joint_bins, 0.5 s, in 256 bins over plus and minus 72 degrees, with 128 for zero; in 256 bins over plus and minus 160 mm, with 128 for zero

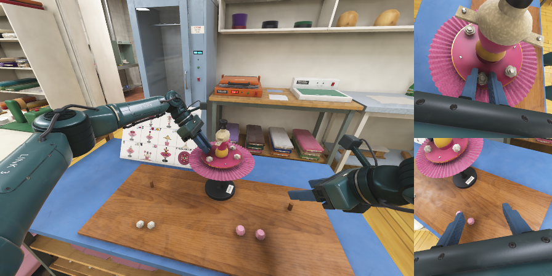R joints 124 53 -127 124 -102 31 34, 475 -117 212, 50 50 -71, 71 -71 0, 70. L joints 96 35 -99 55 -45 76 -76, 605 183 199, 1 -62 -78, -100 -1 0, 20. Torso joints 391. Base. Camera 116 27 525, 83 27 -48, 30 -95 0

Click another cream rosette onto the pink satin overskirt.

128 128 128 128 128 128 128 163 128 128 128 128 128 128 129 75 128 128 128 128
